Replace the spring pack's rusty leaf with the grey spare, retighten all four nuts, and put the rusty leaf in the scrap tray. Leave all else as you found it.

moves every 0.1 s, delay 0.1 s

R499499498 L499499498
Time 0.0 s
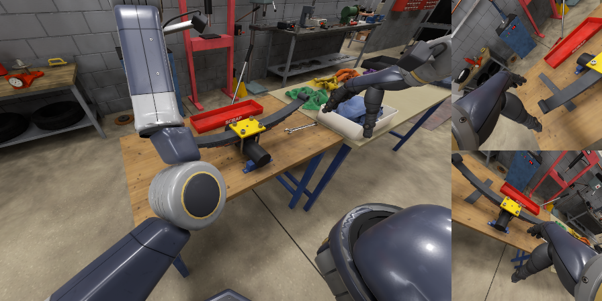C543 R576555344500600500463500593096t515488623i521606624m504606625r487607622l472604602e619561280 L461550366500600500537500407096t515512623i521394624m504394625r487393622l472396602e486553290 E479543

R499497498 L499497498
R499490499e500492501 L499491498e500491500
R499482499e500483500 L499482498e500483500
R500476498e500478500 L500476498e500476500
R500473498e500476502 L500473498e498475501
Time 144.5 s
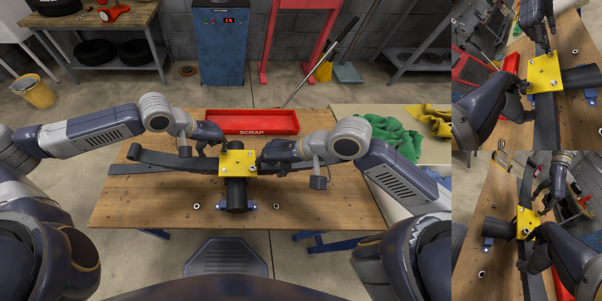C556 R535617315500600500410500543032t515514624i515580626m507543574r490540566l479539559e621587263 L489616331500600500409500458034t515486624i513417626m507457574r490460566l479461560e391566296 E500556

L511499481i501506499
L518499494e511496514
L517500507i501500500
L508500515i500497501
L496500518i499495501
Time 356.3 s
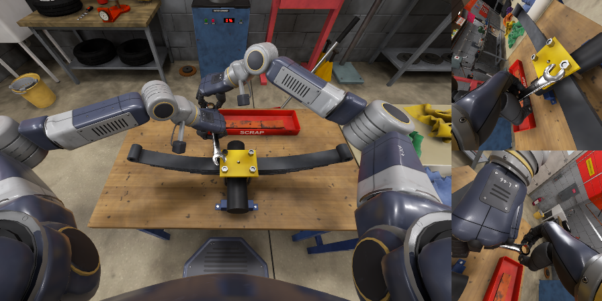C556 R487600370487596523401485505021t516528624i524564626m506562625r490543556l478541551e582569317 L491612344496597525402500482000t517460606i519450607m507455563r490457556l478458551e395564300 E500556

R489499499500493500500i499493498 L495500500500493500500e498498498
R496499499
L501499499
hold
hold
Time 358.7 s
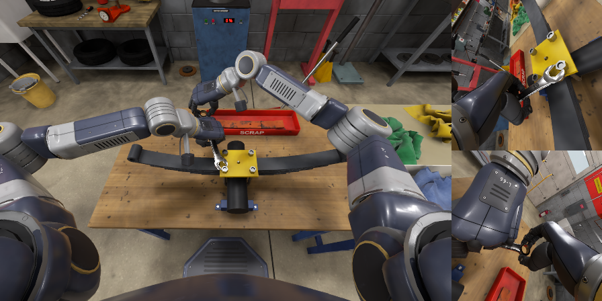C556 R482606367483596521402485491021t516527624i524564626m506562625r490543556l478541551e578574317 L490618342492597524405500468000t517460606i519450607m507455563r490457556l478458551e395567299 E500556

R517499501500509500500 L509499500500509500500e507496507
R517500500500509500500t500510498i499492497 L509499499501509500500e506498506
R516500499500508499500t501511498 L508499499501509500500
R510499497500506499500m500497499e510496496 L505499498500506500500
R504499496500503500500i499491498e507497497 L502499496500503500500
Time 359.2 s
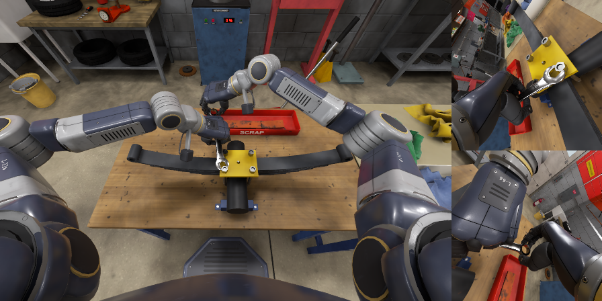C556 R492606368488596524402485509020t515528624i524564625m506562625r490543556l478541551e587573314 L495618343496597525401500486000t517460606i519450607m507455563r490457556l478458551e398566303 E500556

R502500495 L501500495
R502501494500500500500t501509498i498492498m501498499 L501500494
R501501495t501507498i498493498 L501500495
Rt501508498i498492498
Rt501510498m500497499
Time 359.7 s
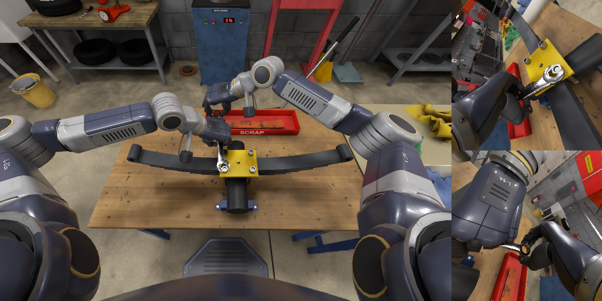C556 R493606367488596524402485511021t515528624i523564626m507562625r490543556l478541551e589573313 L495619341497597525401500487000t517460606i519450607m507455563r490457556l478458551e397566302 E500556

R500499497t501511497i499491497
hold
R501500495 L501499496
R503500493500501500500 L503499494500501500500
R509500494500504500500 L505500495500505500500
R514500497500508500500 L507499498500508500500
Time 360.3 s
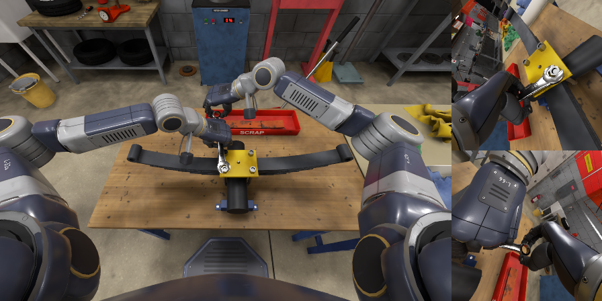C556 R495606365489596524402485514021t515528624i524564625m506562625r490543556l478541551e591574312 L497619339498597525400500491000t517460606i519450607m507455563r490457556l478458551e398567303 E500556

R517500500500510500500 L508499500500510500500
R516500500500509500500 L507499500500510500500
R511500499 L505499499
R508500500500502499500t502507499m500493498
R506500500m500492497 L502499499
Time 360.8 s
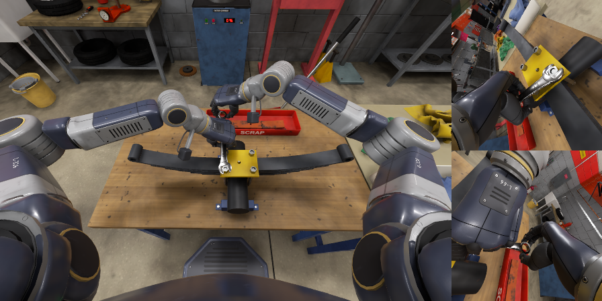C556 R500606366491596526405484525020t515532623i524567626m507566626r490543556l478541551e596574309 L500619340501597525400500503000t517460606i519450607m507455563r490457556l478458551e401568305 E500556

hold
Rt503506499
hold
L503499499
hold
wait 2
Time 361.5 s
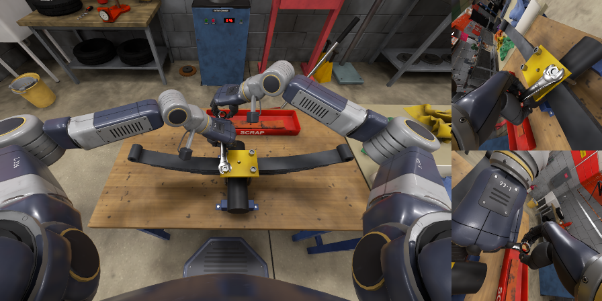C556 R500606366491596526405484525020t515532624i524568626m507566626r490543556l478541551e596573309 L500619340501597525400500503000t517460606i519450607m507455563r490457556l478458551e401568305 E500556

R511501500500504500500e506496497 L504499499500503500500
R515501499500506500500e508497495 L506499499500506500500
R514501500500504499500t502504499 L506499498
Rt500506498i498487497m499489496
hold
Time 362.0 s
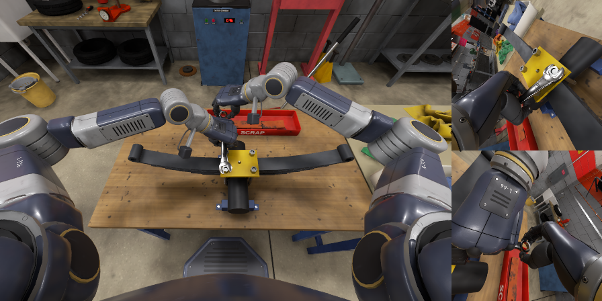C556 R502606365492596526406484530021t516535623i526571627m507569627r490543556l478541551e599573308 L502619340503597525400501508000t517460606i519450607m507455563r490457556l478458551e403569306 E500556

hold
R502501500500497499500t500503499 L499499498500496501500
R494501501500492498500 L495499498500491501500
R489501500500490499500t501503499i497485497 L494499498501489500500e493493495
R486500498500490500500t501506498i497488497m500493497 L493499498501490500500t500498499i500502499r500499499l500500499
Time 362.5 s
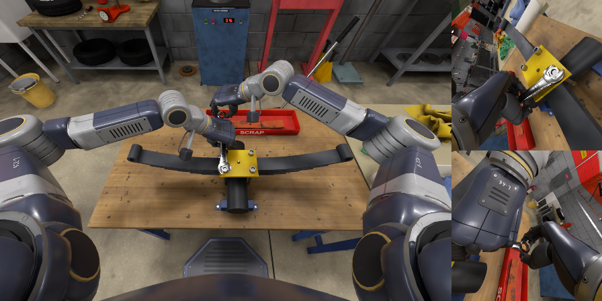C556 R498606366490596525403485521019t515532624i525567626m506564626r490543556l478541551e594573310 L499619340499597526400500497000t517460606i519450607m507455563r490457556l478458551e399567304 E500556

R490499497500493500500t502509497m500496498 L495499498500494500500t501496498i501504498m500500502r500500501l500501501
Rm500497499 Lt501494497i501505497
R499499498 L500499498500499500500m500500501l501500501
Lm500500499r500500499
Ll500499499
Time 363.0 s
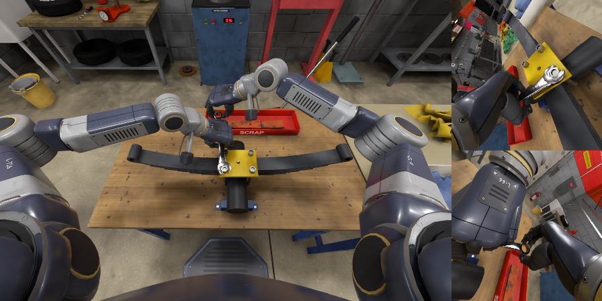C556 R495606366489596524402485515019t515531624i524566626m506563625r490543556l478541551e592574311 L497619340498597525400500491000t517460606i519450608m507455564r490457557l479458552e398566303 E500556

Rt502507498i499493498m500498499
L500499499
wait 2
L500499499
hold
R500499500 L500499500
R499499501 L499498501
R499498502 L499498502
R499498505m501499500 L498498505
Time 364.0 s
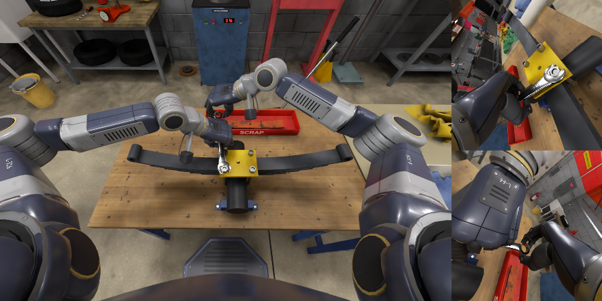C556 R495606366489596524402485515020t515530624i525566626m506563625r490543556l478541551e591574312 L497619341498597525400500491000t517460606i519450608m507455563r490457556l478458551e398566303 E500556

R498497507 L498497506
R497496508 L497496507
R497497506 L498496505
hold
hold
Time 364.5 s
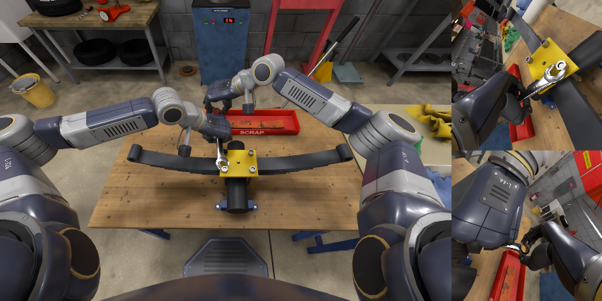C556 R494605370489596524402485515020t516530624i525566626m507563625r490543556l478541551e588573313 L496618344498597525400500491000t517460606i519450608m507455563r490457556l478458551e398566303 E500556

hold
hold
L500499499
R500499499 L498499499
hold
hold
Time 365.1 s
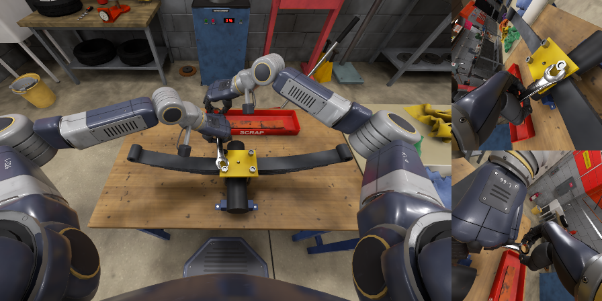C556 R494605370489596524402485515020t516530624i525566626m507563625r490543556l478541551e588573313 L495618344498597525400500491000t517460606i519450608m507455563r490457556l478458551e398566303 E500556

hold
R499495503 L499495502
R498490506e493491506 L497489506
R497486505 L497485505
R499485502501499500500 L500485502
